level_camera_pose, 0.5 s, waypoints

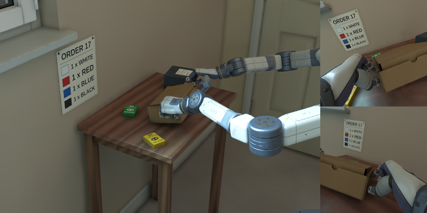R 147 855 1722, -56 78 -29, -81 -44 38, 16, tips 15 25 124, 15 68 125, 7 43 74, -10 40 66, -22 39 60. L 53 860 1513, -11 87 49, 87 31 -37, 16, tips 15 -25 125, 15 -68 125, 7 -44 75, -10 -40 67, -22 -39 60. Base. Camera 927, 1 48 88, 100 -2 0
R537714681444578471419456538016t500500500i500500500m500500500r500500500l500500500 L513715628489587549587531463016t500500500i500500500m500500500r500500500l500500500 B500500500

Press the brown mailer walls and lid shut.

R537719679430567477430438534015t506501500l501500500 L514720628473578556579551467015t506499499
